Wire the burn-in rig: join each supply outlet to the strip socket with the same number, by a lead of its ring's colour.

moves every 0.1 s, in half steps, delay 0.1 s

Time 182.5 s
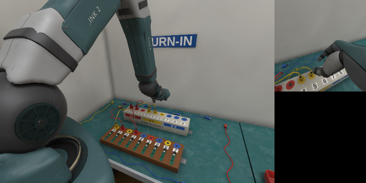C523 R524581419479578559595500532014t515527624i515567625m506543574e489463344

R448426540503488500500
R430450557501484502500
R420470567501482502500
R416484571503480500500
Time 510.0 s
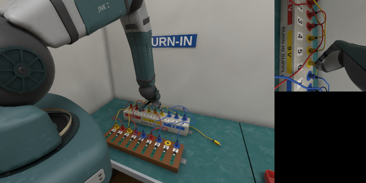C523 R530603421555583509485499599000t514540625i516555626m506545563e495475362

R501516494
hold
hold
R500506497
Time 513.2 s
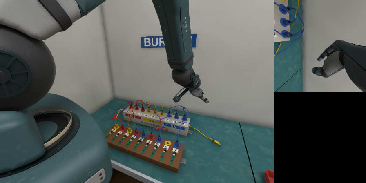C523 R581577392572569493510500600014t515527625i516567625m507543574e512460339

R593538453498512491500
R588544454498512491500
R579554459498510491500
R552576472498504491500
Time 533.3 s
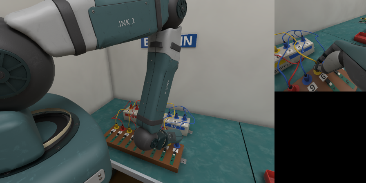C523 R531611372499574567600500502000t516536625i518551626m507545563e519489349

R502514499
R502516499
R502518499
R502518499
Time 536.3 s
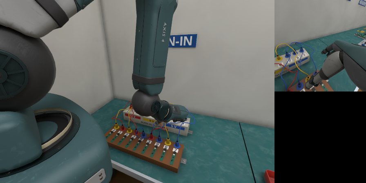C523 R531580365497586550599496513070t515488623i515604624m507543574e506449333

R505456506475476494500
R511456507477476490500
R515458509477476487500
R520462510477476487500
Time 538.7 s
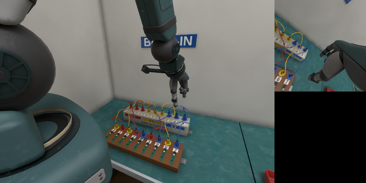C523 R537563371514599495559496581037t515511625i515583625m507543574e488433321

R453520508494468482500t500511500i500488500
R455524507492468481500t500509500i500488500
R459528506492468481500t500508500i500489500
R464534505491468479500t500508500i500495500
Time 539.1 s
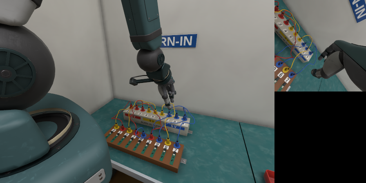C523 R529568373529596495537494593017t515524625i515568625m507543574e488435326

R472540504491468479500t500503500i500497500
R478546504491470479500i500498500
R485554504492472476500t500505498i501492498m500500499
R490562500493472475500t500504499i500496499m499500500
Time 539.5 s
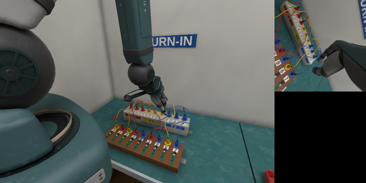C523 R525577373545589497515496599010t515528624i515563625m507543574e492442336

R494572499493474475500t500501500i500502500
R497580500493478478500m500500501
R500588500495486486500
R503590500498494494500
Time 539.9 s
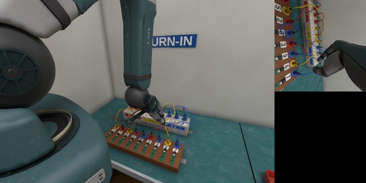C523 R525593373558581500499500600009t515529624i516564625m506543574e501460349

R507576499499500498500
R510552500500502500500
R507526499
hold
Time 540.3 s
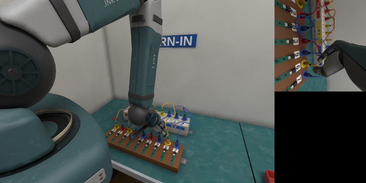C523 R527605373559581500500500600010t515529624i516565625m506543575e506473354

R500500500
hold
R500502500
R506512501500502500500
R512524503
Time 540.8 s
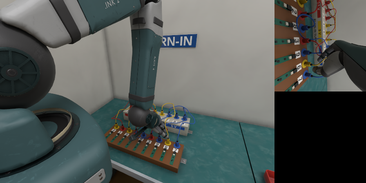C523 R527606373559581500500500600010t515529624i516565625m506543575e507474354

R515530503500502500500
R514526502500502500500
R508514501
hold
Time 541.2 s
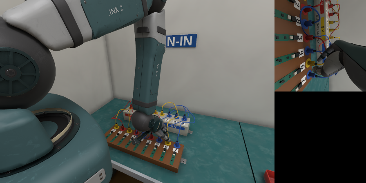C523 R530611374559581499502500600010t515529624i515565625m506543575e509479355

hold
Rt500502500i499499500
Rt500505500i500497500
hold
Rt500504500i500496500
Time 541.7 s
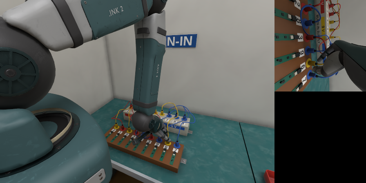C523 R530611374559581499501500600006t515532624i515563625m506543574e509479355

Rt500504500i500496500
hold
Rt500504500i501496500
Rt500504500i501496500
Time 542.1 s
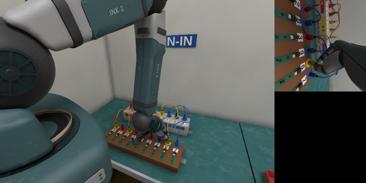C523 R530611374559581499501500600000t515536624i516559625m506543574e509479355

Rt500499500i501496500
R500502500i500496500
Rt500501500i500499500
Rt500507498i500496498m500500499
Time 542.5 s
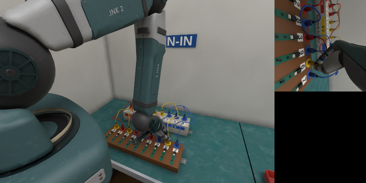C523 R530612374559581499502500600000t515536624i516556626m506543574e509479355

Rt501509498i501494498m500500497
Rt501507498i501495498
Rt501507498m500500497
Ri501494498m500500497
Rm500500497
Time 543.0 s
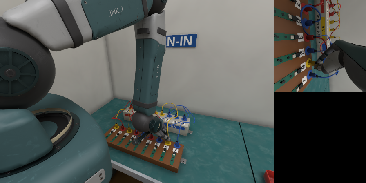C523 R530612374559581499501500600000t515538624i516556625m507543570e509479355

Rt501508498m500500497
R499502498t501509497i501492497m500500497
R498504497t501510497i502491497m500500497
R499506496m500500497
R499508496t502512496i502489496m500500497
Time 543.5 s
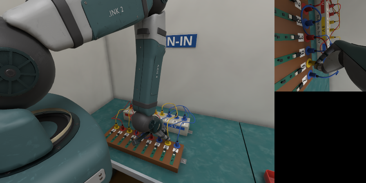C523 R529612374559581499501500600000t515539624i516556625m507544566e509480355

R499512496t502513495i502487495
R499514496t502515494i502485494m500501498
R499516496t503516494i503484493
R499518496498502501500
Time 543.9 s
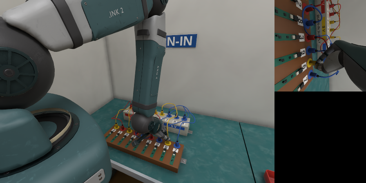C523 R529612373560580499502500600000t514540624i516556625m507544563e509481355

hold
hold
R498512494
R498506494
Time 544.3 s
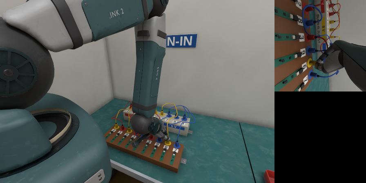C523 R529612373560580500502499600000t513541624i516556625m507545563e510481355

R499500496
R499496496t503515494i503484494
R499496496498500501500t502509496i502489496m500500502
Rt501497499i500500499m500499507
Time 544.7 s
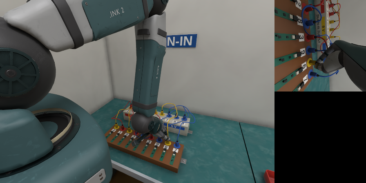C523 R529612373559581499502500600000t515541624i516557625m507545563e509480355

Rt500489501i499507500m500499506
Rt500488501i499508500m499499508
Ri499507500
Rt500496500i499503500
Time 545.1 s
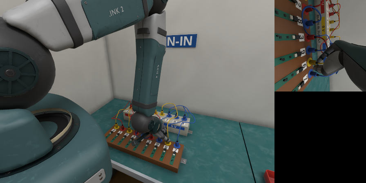C523 R529611373559581499502500600008t515531624i516563625m506543572e509479355

hold
R498498501m500500501
R490480500500498500500
R480460500500496500500
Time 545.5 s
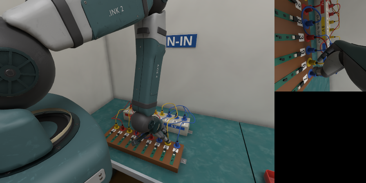C523 R528610373559581499502500600010t515529624i515565625m506543574e509478355

R474442500500494500500
R473430498500494500500t500493500i500507500
R482412499501498502500t500481500i500519500
R493402501502504506500t500471500i500529500
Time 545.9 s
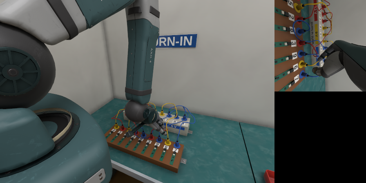C523 R523595373559581501498500600022t515521624i515573625m506543574e502462351

R500410500504512515500t500469500i500532499
R503424500507522522500t500476498
R507436502508526524500i501510498
R510442500508526524500
